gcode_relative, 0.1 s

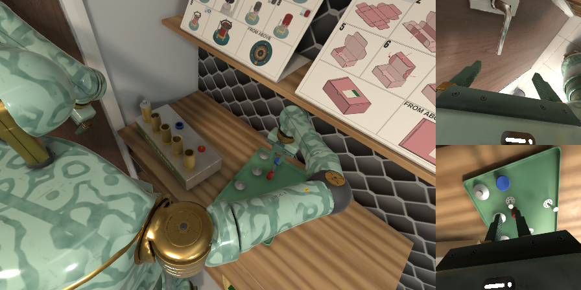R 545 -404 97, -1 0 -100, -39 -92 0, 28. L 310 250 283, 2 67 -74, -25 -72 -65, 110. Base. Camera -32 -308 772, 63 15 -76, 32 -94 8

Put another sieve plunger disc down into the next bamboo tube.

T1 G91 G1 X0.4 Y-1.6 Z-0.1
